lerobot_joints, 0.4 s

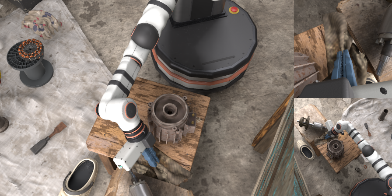R joints 57 41 26 -125 74 93, 594 -407 420, 53 28 -80, 67 -72 19, 3. Torso joints 252. Camera 857 -475 1314, -47 10 -88, 26 97 -3
{"j1.pos": 56.5, "j2.pos": 41.0, "j3.pos": 26.3, "j4.pos": -125.2, "j5.pos": 74.5, "j6.pos": 92.7, "grip.pos": 3, "t1.pos": 252.3}

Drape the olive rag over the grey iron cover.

{"j1.pos": 54.9, "j2.pos": 42.3, "j3.pos": 27.4, "j4.pos": -122.4, "j5.pos": 79.1, "j6.pos": 92.6, "grip.pos": 0, "t1.pos": 252.3}
